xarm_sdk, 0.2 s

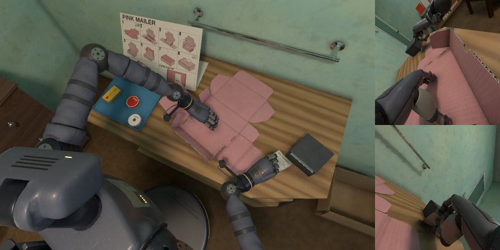R 536 -279 50, 70 -27 -66, 61 -24 75, 0, tips 18 39 106, 19 50 108, 6 45 63, -10 43 56, -22 42 51. L 522 63 15, 14 0 -99, -10 100 -2, 96, tips 16 11 122, 21 -106 124, 4 -106 125, -13 -107 122, -28 -104 102. Base. Camera 202 -248 945, 26 35 -90, 62 -78 -12
right.set_servo_cartesian([536.5, -279.0, 50.3, 131.0, -0.1, 68.9])
right.set_gripper_position(0)
right.move_thumb(17.5, 38.9, 106.5)
right.move_index(19.3, 50.2, 107.8)
right.move_middle(6.5, 45.3, 63.0)
right.move_ring(-10.4, 42.6, 55.7)
right.move_little(-22.1, 42.1, 51.0)
left.set_servo_cartesian([521.9, 63.2, 15.0, -179.1, 8.2, -174.3])
left.set_gripper_position(850)
left.move_thumb(16.3, 10.7, 122.5)
left.move_index(21.1, -106.3, 123.6)
left.move_middle(4.1, -106.3, 125.2)
left.move_ring(-12.8, -106.8, 121.8)
left.move_little(-28.2, -104.3, 102.2)
base.move(0.0, 0.0, 0.0)

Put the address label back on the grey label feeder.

right.set_servo_cartesian([540.6, -279.9, 57.1, 133.9, -0.1, 68.9])
right.set_gripper_position(1)
right.move_thumb(19.5, 50.7, 99.6)
right.move_index(21.9, 39.9, 100.7)
right.move_middle(6.5, 45.4, 63.0)
right.move_ring(-10.2, 42.5, 55.8)
right.move_little(-21.4, 41.3, 51.6)
left.set_servo_cartesian([521.1, 63.6, 11.2, -178.7, 8.0, -174.2])
left.move_thumb(17.4, 7.7, 123.4)
left.move_middle(4.8, -105.3, 125.9)
left.move_ring(-12.5, -106.2, 121.6)
left.move_little(-28.0, -103.7, 102.6)
